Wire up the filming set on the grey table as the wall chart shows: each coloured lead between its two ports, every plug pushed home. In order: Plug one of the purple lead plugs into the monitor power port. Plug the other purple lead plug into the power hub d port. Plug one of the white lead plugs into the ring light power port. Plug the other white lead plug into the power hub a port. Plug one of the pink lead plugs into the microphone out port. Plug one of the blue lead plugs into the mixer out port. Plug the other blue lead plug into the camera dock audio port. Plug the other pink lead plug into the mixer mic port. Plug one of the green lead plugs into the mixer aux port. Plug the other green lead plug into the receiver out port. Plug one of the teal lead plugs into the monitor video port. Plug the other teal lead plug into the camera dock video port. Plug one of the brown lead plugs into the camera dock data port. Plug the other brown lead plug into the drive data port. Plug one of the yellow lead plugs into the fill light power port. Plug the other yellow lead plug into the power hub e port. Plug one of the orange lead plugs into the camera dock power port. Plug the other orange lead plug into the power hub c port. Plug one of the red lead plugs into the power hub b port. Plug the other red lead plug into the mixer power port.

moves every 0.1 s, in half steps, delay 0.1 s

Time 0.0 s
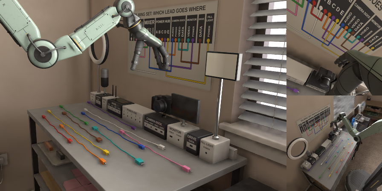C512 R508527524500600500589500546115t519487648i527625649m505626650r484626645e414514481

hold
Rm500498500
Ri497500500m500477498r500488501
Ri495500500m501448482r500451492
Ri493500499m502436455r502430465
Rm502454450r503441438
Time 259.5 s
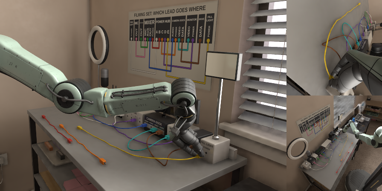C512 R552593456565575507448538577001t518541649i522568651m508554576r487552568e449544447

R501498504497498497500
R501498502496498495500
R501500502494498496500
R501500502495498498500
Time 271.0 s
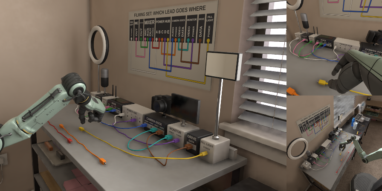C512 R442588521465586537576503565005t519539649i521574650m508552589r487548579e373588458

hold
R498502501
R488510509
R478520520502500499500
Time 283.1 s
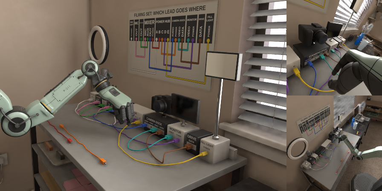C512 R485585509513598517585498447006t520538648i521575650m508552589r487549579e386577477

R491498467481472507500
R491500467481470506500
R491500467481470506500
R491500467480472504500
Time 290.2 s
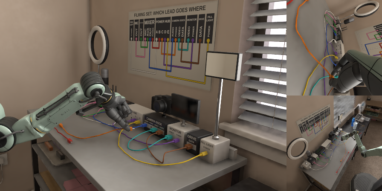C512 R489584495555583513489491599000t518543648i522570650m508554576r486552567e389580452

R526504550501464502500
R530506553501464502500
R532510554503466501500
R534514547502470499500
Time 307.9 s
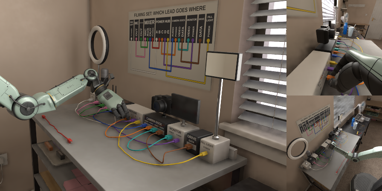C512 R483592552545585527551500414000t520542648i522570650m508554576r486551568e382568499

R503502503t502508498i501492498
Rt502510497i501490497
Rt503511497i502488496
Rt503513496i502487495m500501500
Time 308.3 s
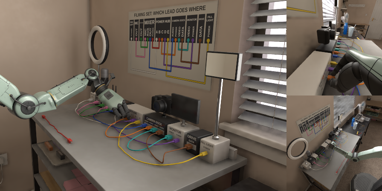C512 R484592552545585527551500414000t519542648i521570650m508553576r486551568e382567500

R501502504500502500500t504521493i504479492
R504502505499506498500t505527490i505474489
R505502507501510497500t505527489i505473488
R506504510503512497500
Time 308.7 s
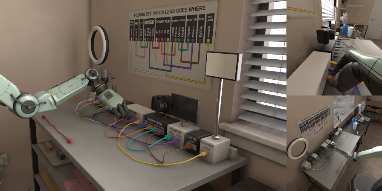C512 R484592552547584526549500413000t518544648i521569650m508554576r486551568e383566501

R508504510501514497500
R508504510501516497500t507525490i505472488
R507504512503514497500
R508506514501512497500
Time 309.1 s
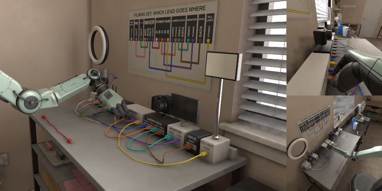C512 R484592553551583522540500408000t516545647i522570650m508554576r486551568e384563504

R510506513502508499500
Rt510523491i504471487
hold
Rt512523491
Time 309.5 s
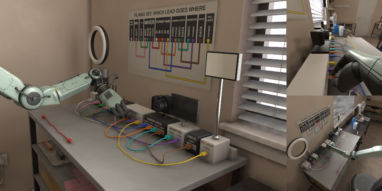C512 R485592554553582519533500406000t515546647i523570650m508554576r486551568e385560507

hold
Ri505472488
hold
R506504504
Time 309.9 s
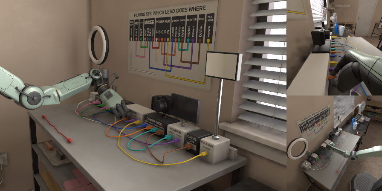C512 R485592554553582519534501406000t516546647i522570650m508554576r486551568e385560507

R509504505t511524491i504471487
R509504507
R511504506
R511504506t513524490i505472488
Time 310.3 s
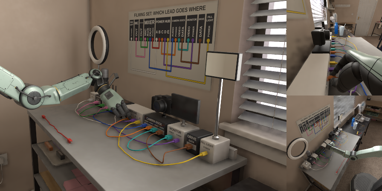C512 R485592554553583519534500406000t516546647i521570650m508554576r486551568e386559507

hold
hold
Rt514524491i504471487
R512504508
Rt506524490
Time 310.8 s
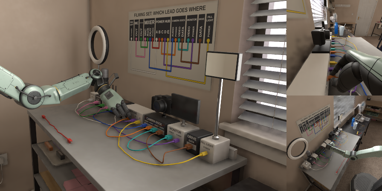C512 R485592554553583519534500406000t516546647i522570650m508554576r486551568e386559507

hold
R509504505500498500500t507522492i505474489
R505504502498492501500t508517494i504478491
R503504497499484503500t508515496i504481493
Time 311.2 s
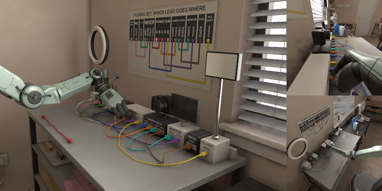C512 R486592554553583519534500406000t514546647i521570650m508554576r486551568e386559507

R500502494499482503500t507513496i503483494
R497500493499484503500t506512497i502485495
R498500494498490501500t504512496i501486495
R499500496500496500500t503507498i501491497m500500499
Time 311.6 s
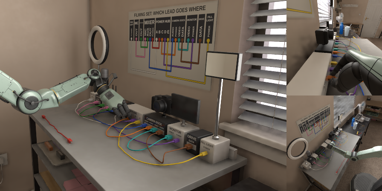C512 R485592554548584525545500411000t517544648i522570650m508554576r486551568e384564503

Rt503509497
Rt502510497i501490497
Rt502508498i501493498
R500500500t500502499i500498499
Rt500499500i500501500
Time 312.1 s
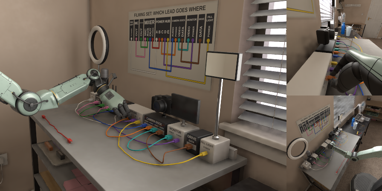C512 R485592553548584526547500411000t518543648i522570650m508554575r486551568e384565502

R500498500
R497496499t500499500i500501500
R497494497i500501500
R494490496t501498500i500502500
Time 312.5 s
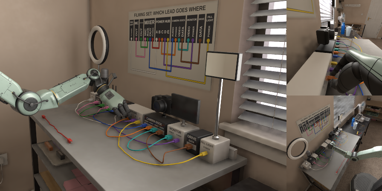C512 R485592553548584525546500411003t517541648i522571650m508554575r486551568e383565502

R491486493
R488484492m500499506r500498505
R487484490t501499500i499501500m500499505r500499506
R487486488498498501500m500499509r500499506
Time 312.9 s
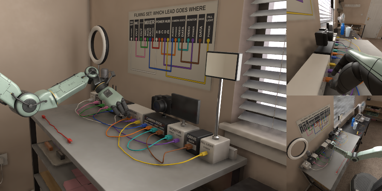C512 R483589552548584526546500411005t518539648i522573650m508554576r486551569e383566501

R482490481497494503500m500500505r500499507
R477494475495488509500m500501505
R474494467492480512500m500500503r500499504
R473494464490476513500t501500501m500500503
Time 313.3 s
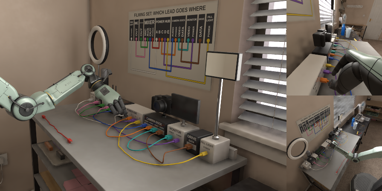C512 R479587548544586526551500414006t519539648i521574650m508553585r486549578e380570498

R472494466488474513500r500500501
R472494468486472514500m500500502
R475496469486472514500
R476496471485472512500m500499502
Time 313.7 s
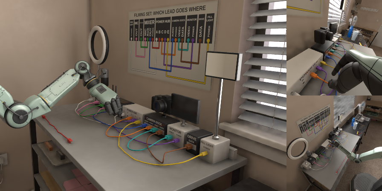C512 R472585540530592526567499426006t519538649i521574650m508553588r486549579e378575492

R476496473483470511500
R477498475483470511500
R480498476483472511500
R478498477483472511500
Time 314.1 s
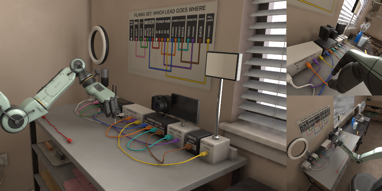C512 R466585534516597519583497444005t519539649i521574650m508552590r486549579e376578487

R479498478482472509500
R479498478481472507500
R479498478481472506500
R479500478481472506500
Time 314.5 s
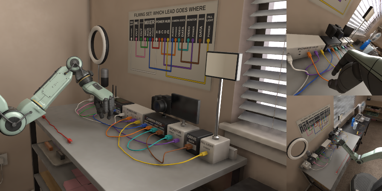C512 R460585528506599508593497463005t519539649i521574650m508552590r486549579e375580485

R477500479480472504500
R477500479480472504500
R475502480479472502500
R477502479481472501500
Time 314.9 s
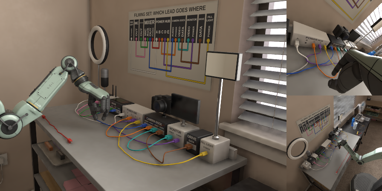C512 R454585522503600491599496488005t519539649i521574650m508552590r486549579e371583481

R475502480480472499500
R474502478480472497500
R474502478481472497500
R471502477481472497500
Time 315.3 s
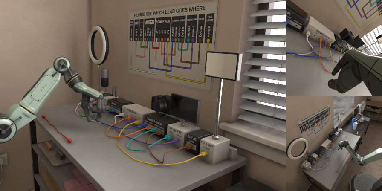C512 R449585517508597477599494511005t519539649i521574650m508552590r486549579e366586477

R469504476481472497500
R468504474481470495500
R467504472480470493500
R467506470482472492500
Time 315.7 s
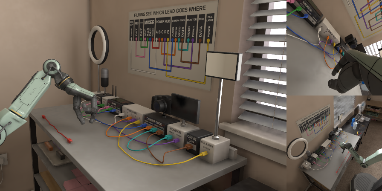C512 R443585512517593468595494531005t519539649i521574650m508552590r486549579e360589472

R463508467484474491500
R460508464483474490500
R459508462485474489500
R460508464488478492500
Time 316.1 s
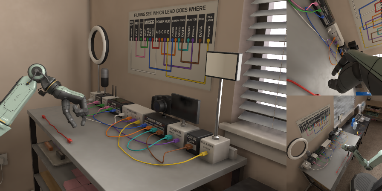C512 R435586504531586460585493552005t519539649i521574650m508552590r486549579e349594462

R465506466492488497500
R474506472497496499500
R485504484
hold
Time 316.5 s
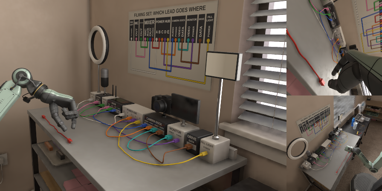C512 R427588497540582459579493561005t519539649i521574650m508552590r486549579e338595451

hold
hold
hold
hold
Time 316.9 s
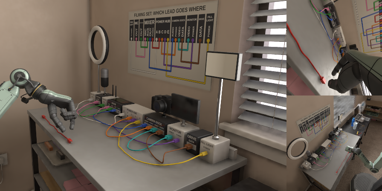C512 R427588496539582459579493561005t519539649i521574650m508552590r486549579e338595451

hold
R505514496
R508528493
R508532493
R507530495
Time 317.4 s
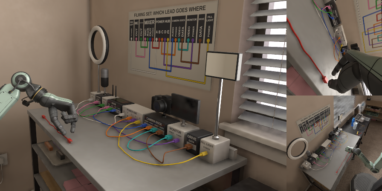C512 R428592495539583459579493561005t519539649i521574650m508552590r486549579e336596449

R505528496
R501524497
R500518500
R500512500
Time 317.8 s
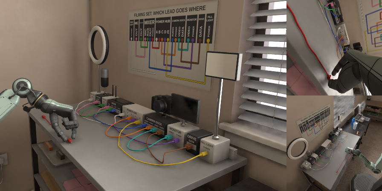C512 R429598495539582459579493561005t519539649i521574650m508552590r486549579e333596446

R500506500
hold
Rt501499500
hold
Rt501503500i500498500
Rt501506500i501495500
Ri501494500
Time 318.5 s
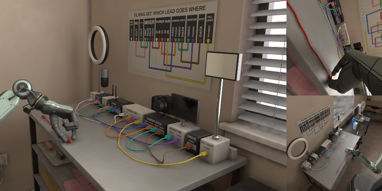C512 R429598495539582459579493561004t518539649i521573650m508552590r486549579e333595446

Rt501506500i501494500
R500502500t501505498i500496498
Rt502510496i501491496m500500497r500500498
Rt503515495i503486495m500499496r500500496
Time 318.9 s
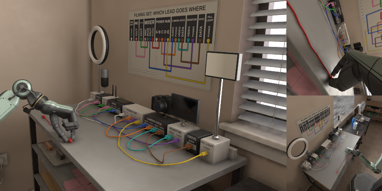C512 R429599495539582459579493561000t518542649i521570651m508552590r486549579e332595446

Rt503513496i502488496
Rt502508498i501493498m500500496r500500497
Rt502509497i501492497m500500496r500500497
Rt502506498i501494498m500500496r500500497
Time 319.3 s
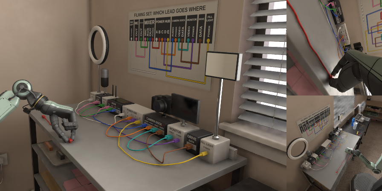C512 R429599495539582459579493561000t518543648i522570650m508552584r486549575e332595446

Rm500500496r500501497
Rm500500496r500501497
R500498500m500501497r500501497
R500486500
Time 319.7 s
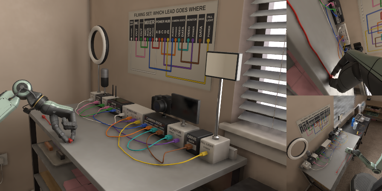C512 R429599495539582459579493561000t518542648i522570650m508552579r486550571e332595446

R501468502500498500500
R510452513500490500500
R517444528500482500500
R523450536500474500500t502507498m500501499r500501500
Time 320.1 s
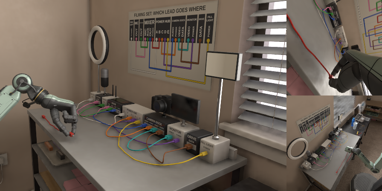C512 R431591497541582461575493565000t519542648i522570650m508553578r486550569e336596449

R528462543500468500500t502509498i501492498r500501499
R533476550500464500500t502510497i501491497m500501498
R536488552502462499500t502511497i501489496r500501499
R535498551502462499500t503513497i502488496r500501499
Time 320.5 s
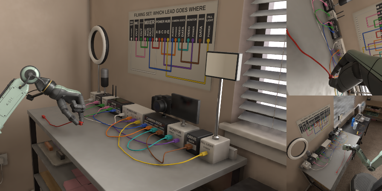C512 R438583508550582473556493582000t519543648i522570650m508554577r486551569e345595457

R532500548502464499500t502514496i502487496
R530500544503464501500
R530502542503462501500i502486495
R532502543502462499500
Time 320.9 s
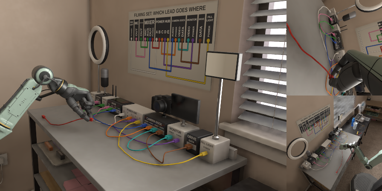C512 R445583519555582488531493595000t519543649i522570650m508554576r486552568e353593460

R532502543502462499500
R530504542503462501500
R531504541503464501500
R532504543503464501500
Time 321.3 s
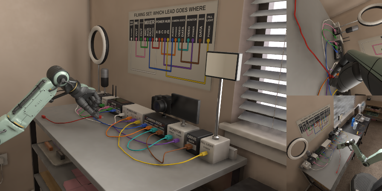C512 R452584529556582505503492600000t519543649i522569650m508554576r486552568e363590463

R533504545503462501500
R536506546501462502500
R538506547501464502500
R540508553503464501500
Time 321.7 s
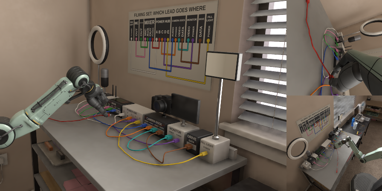C512 R460585540552583521474492596000t519543649i522569650m508554576r486552568e376585468

R543512554503464501500
R544518551501466502500
R546522544500472500500
R540526536500482500500
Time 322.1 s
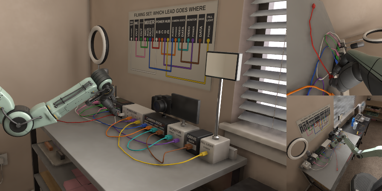C512 R471589553543583535448491585000t519543649i522569650m508554576r486552568e393572475

R533526528500490500500
R519518516
hold
Rt503512496i502488496m500500499
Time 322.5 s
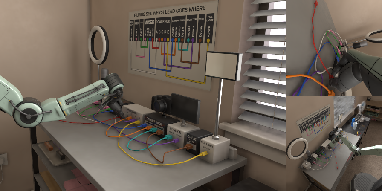C512 R476592557541583538444491582000t519543649i522569650m508554576r486552568e398568478

Rt502508498i501492498r500500499
Rt502506498i500494498
Ri501494498m500500501r500500501
R503500503502498499500t502507498i501493498
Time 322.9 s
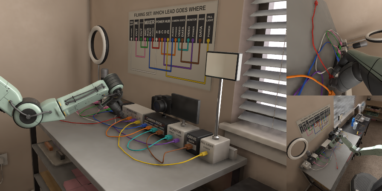C512 R475592557541583537444491583000t519542649i521570650m508554575r486552567e398568478

R509500507502496499500r500500501
R514500507
R514500507500498500500
R511500506
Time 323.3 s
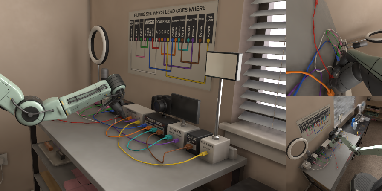C512 R477592559541583539443490581000t519542649i521570650m508554576r486552568e399566478

R509500505
R506500504t501508498i501492497r500500499
Rt501510497i502490496m500500499
R503500503t500511497i502488496
